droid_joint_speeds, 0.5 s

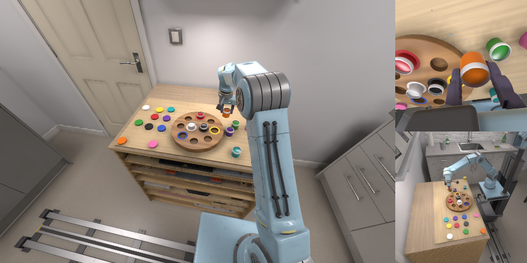R joints -23 39 -11 75 -15 78 -10, 630 174 110, 0 -1 -100, -1 -100 1, 38. Torso joints 455. Base. Camera 18 199 582, 67 12 -73, 18 -98 0

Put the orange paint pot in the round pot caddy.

[-0.21, 0.07, 0.02, -0.03, 0.02, -0.06, 0.25, 1.00, 0.000, 0.000, 0.000, 0.000]
